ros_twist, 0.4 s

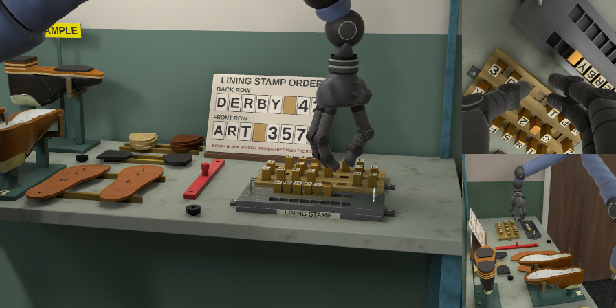R 454 -892 884, 0 0 -100, -47 88 0, 23, tips 0 -23 176, 15 22 178, -15 22 178. Base. Camera -1084 -784 1294, 96 7 -25, 7 -100 -1

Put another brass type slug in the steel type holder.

twist: {linear: {x: 0.119, y: -0.052, z: -0.001}, angular: {x: 0.00, y: 0.00, z: -2.03}}
gripper: {position: 0.023}
thumb: {thumb_x: 0.000, thumb_y: 0.000, thumb_z: 0.000}
index: {index_x: 0.000, index_y: 0.000, index_z: 0.000}
middle: {middle_x: 0.000, middle_y: 0.000, middle_z: 0.000}
cmd_vel: {linear: {x: 0.000, y: 0.000}, angular: {z: 0.000}}
